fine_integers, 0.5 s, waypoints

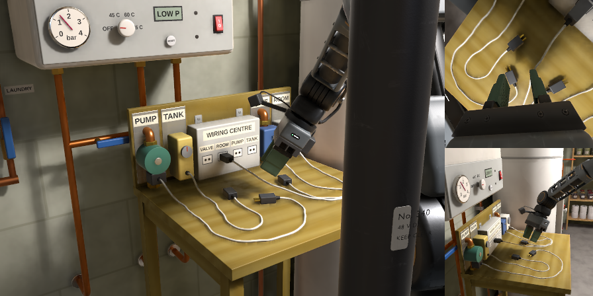R 507 61 77, 18 51 -84, 94 -34 0, 39. Camera -315 355 383, 93 -21 -30, -23 -97 -3
50727,6105,7749,-22387,-15776,-6515,3947

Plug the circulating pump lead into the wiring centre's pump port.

48332,5034,6505,-20125,-17985,-5873,3947
